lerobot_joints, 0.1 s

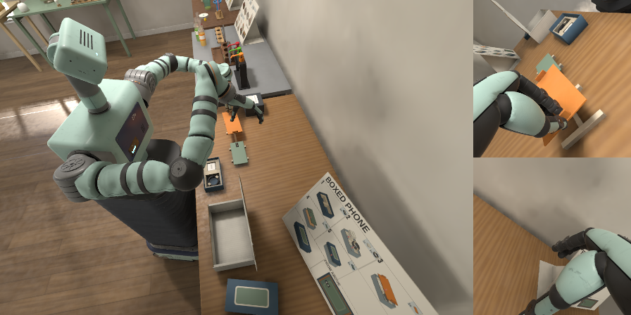R joints 97 21 -52 90 104 -134 127, 491 70 1155, 0 0 -100, 100 1 0, 81, tips 13 -10 103, 18 89 104, 3 90 105. L joints -4 76 -5 89 146 -82 -67, 343 448 867, 3 -13 -99, -26 95 -13, 0, tips 13 -33 105, 17 -45 106, 3 -44 106. Torso joints 273. Base. Camera 569 -499 1692, -14 59 -79, 99 11 -9
{"right_j1.pos": 97.1, "right_j2.pos": 20.5, "right_j3.pos": -52.5, "right_j4.pos": 89.9, "right_j5.pos": 103.6, "right_j6.pos": -134.4, "right_j7.pos": 126.6, "right_grip.pos": 100, "right_thumb_x.pos": 12.7, "right_thumb_y.pos": -10.4, "right_thumb_z.pos": 103.3, "right_index_x.pos": 17.8, "right_index_y.pos": 89.0, "right_index_z.pos": 104.3, "right_middle_x.pos": 3.4, "right_middle_y.pos": 89.7, "right_middle_z.pos": 105.3, "left_j1.pos": -3.8, "left_j2.pos": 75.9, "left_j3.pos": -5.5, "left_j4.pos": 88.8, "left_j5.pos": 146.2, "left_j6.pos": -82.5, "left_j7.pos": -66.5, "left_grip.pos": 0, "left_thumb_x.pos": 12.9, "left_thumb_y.pos": -33.4, "left_thumb_z.pos": 104.8, "left_index_x.pos": 17.5, "left_index_y.pos": -45.1, "left_index_z.pos": 106.0, "left_middle_x.pos": 3.2, "left_middle_y.pos": -44.5, "left_middle_z.pos": 106.0, "t1.pos": 272.9, "forward.pos": 0.0, "left.pos": 0.0, "turn_left.pos": 0.0}

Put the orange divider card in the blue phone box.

{"right_j1.pos": 97.1, "right_j2.pos": 20.5, "right_j3.pos": -52.4, "right_j4.pos": 89.8, "right_j5.pos": 103.5, "right_j6.pos": -134.4, "right_j7.pos": 126.5, "right_grip.pos": 100, "right_thumb_x.pos": 12.6, "right_thumb_y.pos": -10.3, "right_thumb_z.pos": 103.3, "right_index_x.pos": 17.8, "right_index_y.pos": 89.0, "right_index_z.pos": 104.3, "right_middle_x.pos": 3.4, "right_middle_y.pos": 89.6, "right_middle_z.pos": 105.3, "left_j1.pos": -6.1, "left_j2.pos": 76.1, "left_j3.pos": -5.5, "left_j4.pos": 98.8, "left_j5.pos": 142.0, "left_j6.pos": -75.6, "left_j7.pos": -61.6, "left_grip.pos": 0, "left_thumb_x.pos": 13.5, "left_thumb_y.pos": -41.7, "left_thumb_z.pos": 102.3, "left_index_x.pos": 17.2, "left_index_y.pos": -38.0, "left_index_z.pos": 103.7, "left_middle_x.pos": 3.5, "left_middle_y.pos": -40.6, "left_middle_z.pos": 104.3, "t1.pos": 272.7, "forward.pos": 0.1, "left.pos": -0.1, "turn_left.pos": 0.0}
